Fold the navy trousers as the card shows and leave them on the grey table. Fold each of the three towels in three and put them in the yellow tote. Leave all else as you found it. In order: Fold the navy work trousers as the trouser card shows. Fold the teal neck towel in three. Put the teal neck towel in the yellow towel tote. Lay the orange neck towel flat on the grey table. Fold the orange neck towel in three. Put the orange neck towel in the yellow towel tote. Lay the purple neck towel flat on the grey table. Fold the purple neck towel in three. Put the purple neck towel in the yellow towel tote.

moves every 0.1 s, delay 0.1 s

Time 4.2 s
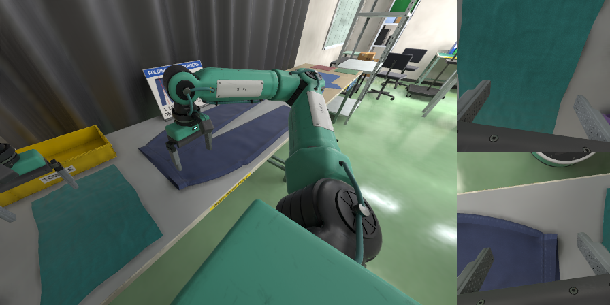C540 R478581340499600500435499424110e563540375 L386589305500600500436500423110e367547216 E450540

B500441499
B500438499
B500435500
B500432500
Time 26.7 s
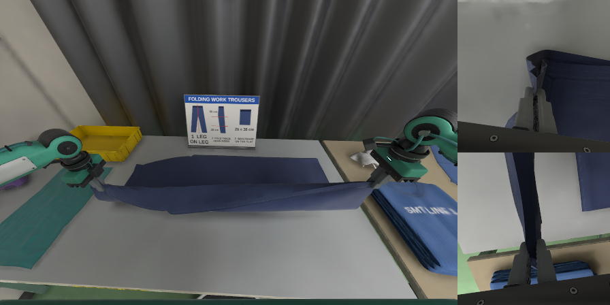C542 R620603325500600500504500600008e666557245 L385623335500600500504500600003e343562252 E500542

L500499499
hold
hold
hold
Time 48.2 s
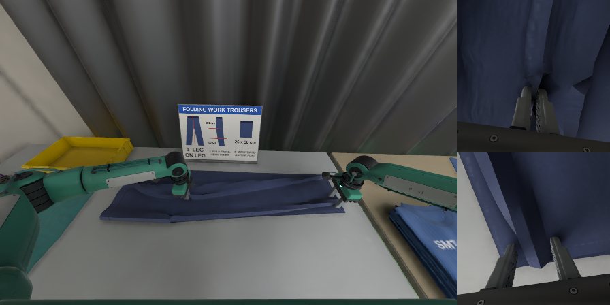C542 R620654340500600500504500600044e661565264 L456656346500600501504499600008e375584303 E500542

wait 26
R499499499500500500486 L499499499
R499499499500500500471 L499497499
L499495501
R500498499500500500493 L500492502499500500500
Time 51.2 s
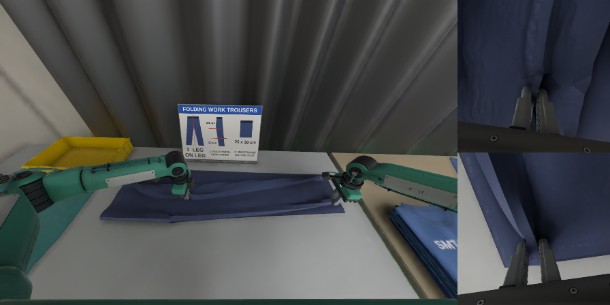C542 R620654340500600500504500600009e661565264 L456654347500600500504500600008e375584303 E500542

R500498499500500500493 L500488504
L500487506
L500486509
L500486511
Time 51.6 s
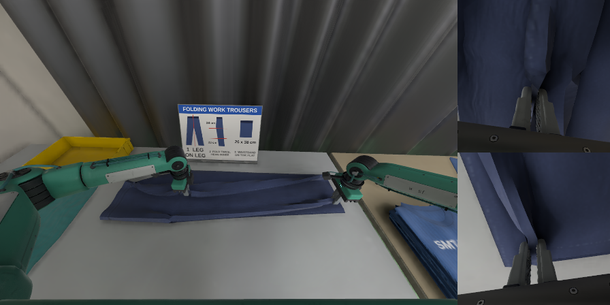C542 R620654340500600500504500600009e661565264 L456650349500600500504500600008e376582305 E500542

L500486513
L500487514
L500488515
L500490516
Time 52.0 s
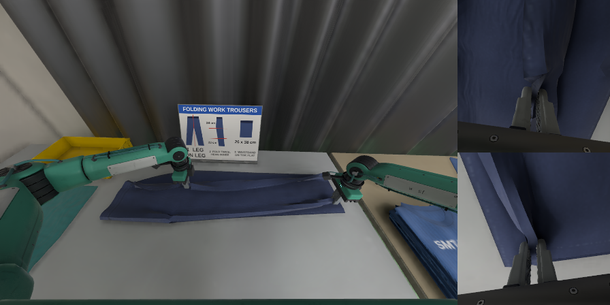C542 R620654340500600500504500600009e661565264 L456644357500600500504500600008e378579307 E500542

R499498499 L500492517500500500500
R499497498 L501495516
R499495496 L500498516
R499493495 L500501516
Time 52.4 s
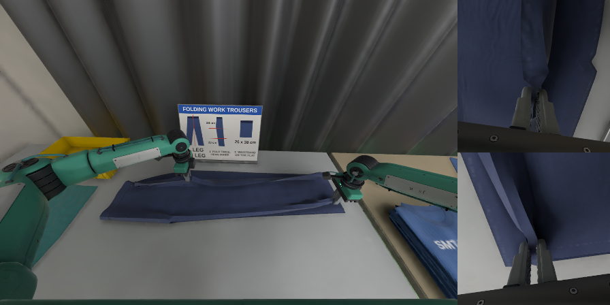C542 R620653340500600500504500600009e661564263 L457642363500600499504501600008e381579310 E500542

R499492494 L500503516
R499493494 L500506516
R499495494 L500508516e512502508
R499497493 L500509516e512501508
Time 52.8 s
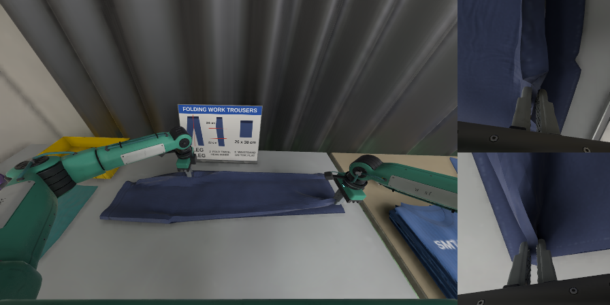C542 R620651338500600500504500600009e662564261 L457645371500600499504501600008e385580313 E500542

R500499493 L500509516
R499500492 L501509514
R499501492 L500509512
R499502492 L500509511
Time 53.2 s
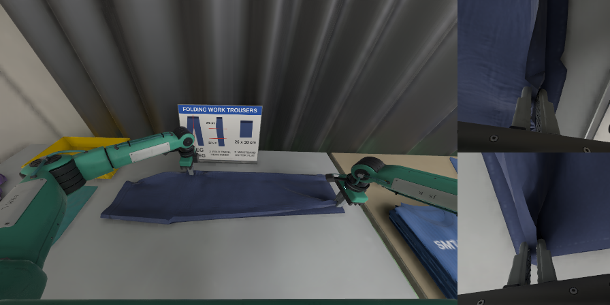C542 R620651335500600500504500600009e663564259 L457649377500600499504501600008e389581315 E500542

R499503493 L500508508
R499503494 L499506506
R499502495 L499504504
R499501496 L500503502
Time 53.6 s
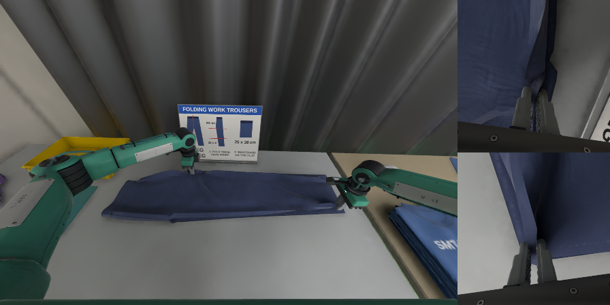C542 R620653332500600500504500600009e663564257 L457652380500600499504501600008e392583316 E500542

hold
hold
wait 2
R500499499500500500504 L499499499500500500512
hold
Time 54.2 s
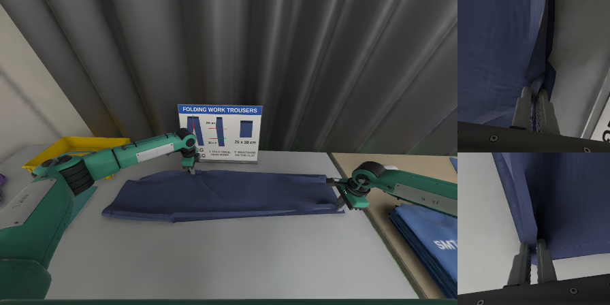C542 R620653332500600500504500600009e663564257 L457653381500600499504501600009e392583316 E500542

hold
R499499499
R499499499500500500513 L499499499500500500519
hold
